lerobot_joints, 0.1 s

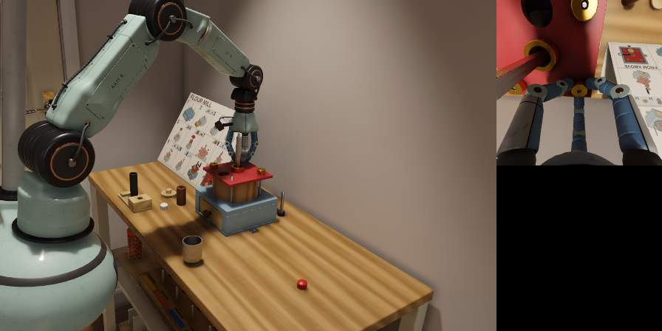R joints -12 30 87 -1 56 -50, 529 116 168, 0 1 -100, 45 89 0, 23, tips 0 -19 147, 17 10 148, -17 9 147. Torso joints 283. Base. Camera -203 -941 641, 54 76 -36, 82 -57 5
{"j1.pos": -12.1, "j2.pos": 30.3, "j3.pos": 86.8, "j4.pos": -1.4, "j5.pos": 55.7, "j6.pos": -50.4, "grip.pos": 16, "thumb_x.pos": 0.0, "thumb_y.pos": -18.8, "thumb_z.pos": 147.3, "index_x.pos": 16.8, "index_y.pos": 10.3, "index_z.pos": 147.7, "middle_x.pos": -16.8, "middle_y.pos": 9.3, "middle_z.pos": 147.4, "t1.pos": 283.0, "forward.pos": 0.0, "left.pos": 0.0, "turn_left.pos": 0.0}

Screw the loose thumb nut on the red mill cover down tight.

{"j1.pos": -12.1, "j2.pos": 30.3, "j3.pos": 86.7, "j4.pos": -1.5, "j5.pos": 55.9, "j6.pos": -68.3, "grip.pos": 4, "thumb_x.pos": 0.0, "thumb_y.pos": -10.8, "thumb_z.pos": 144.3, "index_x.pos": 9.8, "index_y.pos": 5.3, "index_z.pos": 143.6, "middle_x.pos": -9.8, "middle_y.pos": 6.3, "middle_z.pos": 144.4, "t1.pos": 283.1, "forward.pos": 0.0, "left.pos": 0.1, "turn_left.pos": 0.0}
